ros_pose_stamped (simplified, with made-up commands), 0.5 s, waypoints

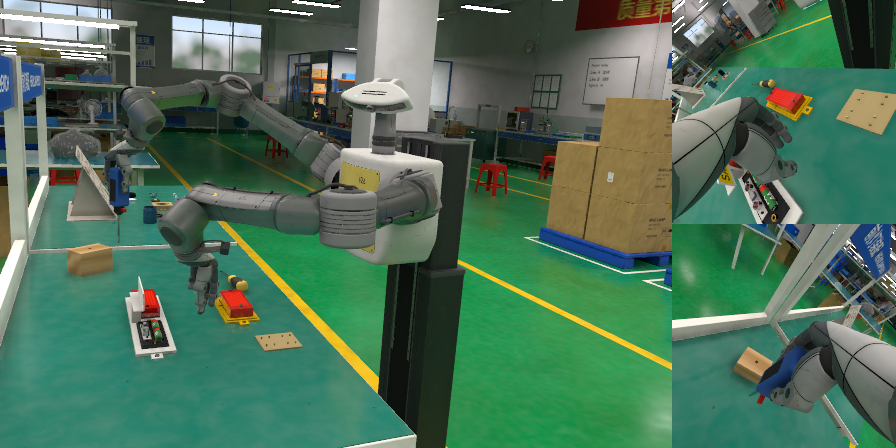R 692 -382 268, 1 -1 -100, 48 -88 1, 36, tips 14 23 134, 24 75 135, 6 75 135, -11 70 131. L 571 147 95, -1 -1 -100, 50 87 -1, 28, tips 15 -28 135, 25 -73 135, 7 -73 135, -11 -43 71. Base. Camera 883 1393 568, -44 -87 -21, -90 43 6
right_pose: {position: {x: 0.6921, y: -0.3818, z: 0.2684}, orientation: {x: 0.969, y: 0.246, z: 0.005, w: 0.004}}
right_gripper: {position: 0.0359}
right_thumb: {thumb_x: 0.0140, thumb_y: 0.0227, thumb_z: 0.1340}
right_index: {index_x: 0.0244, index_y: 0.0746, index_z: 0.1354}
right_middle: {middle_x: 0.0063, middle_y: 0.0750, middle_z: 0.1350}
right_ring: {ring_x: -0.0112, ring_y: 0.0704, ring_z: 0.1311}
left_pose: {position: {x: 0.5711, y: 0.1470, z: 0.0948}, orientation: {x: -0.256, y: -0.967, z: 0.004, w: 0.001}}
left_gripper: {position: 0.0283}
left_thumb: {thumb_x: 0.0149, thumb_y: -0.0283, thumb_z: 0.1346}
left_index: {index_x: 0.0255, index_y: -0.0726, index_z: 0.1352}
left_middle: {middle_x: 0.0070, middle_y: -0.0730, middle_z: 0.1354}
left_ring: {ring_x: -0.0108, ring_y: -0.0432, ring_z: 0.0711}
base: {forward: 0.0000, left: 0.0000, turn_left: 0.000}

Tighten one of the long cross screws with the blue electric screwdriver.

right_pose: {position: {x: 0.6044, y: -0.2773, z: 0.2548}, orientation: {x: 0.974, y: 0.226, z: 0.000, w: -0.002}}
right_gripper: {position: 0.0211}
right_thumb: {thumb_x: 0.0174, thumb_y: 0.0602, thumb_z: 0.1205}
right_index: {index_x: 0.0225, index_y: 0.0529, index_z: 0.1280}
right_middle: {middle_x: 0.0063, middle_y: 0.0635, middle_z: 0.1310}
right_ring: {ring_x: -0.0107, ring_y: 0.0646, ring_z: 0.1293}
left_pose: {position: {x: 0.5744, y: 0.1496, z: 0.0949}, orientation: {x: -0.256, y: -0.967, z: 0.001, w: 0.000}}
left_gripper: {position: 0.0280}
left_thumb: {thumb_x: 0.0150, thumb_y: -0.0282, thumb_z: 0.1346}
left_index: {index_x: 0.0254, index_y: -0.0721, index_z: 0.1352}
left_middle: {middle_x: 0.0069, middle_y: -0.0731, middle_z: 0.1354}
